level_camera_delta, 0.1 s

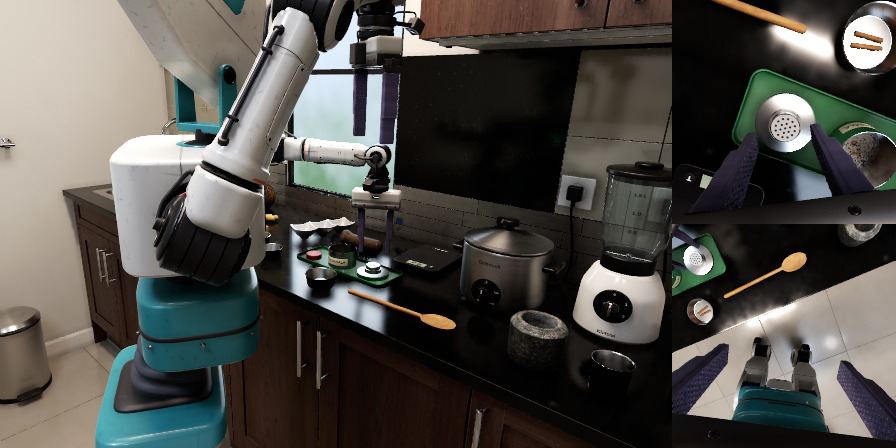R 70 79 866, 0 100 0, 30 0 -95, 128. L 117 425 1187, 0 100 -1, -98 1 21, 62. Base. Camera 511, 1 29 96, 100 -2 0

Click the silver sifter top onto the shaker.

R500500500 L500505501500500500500 B500500500
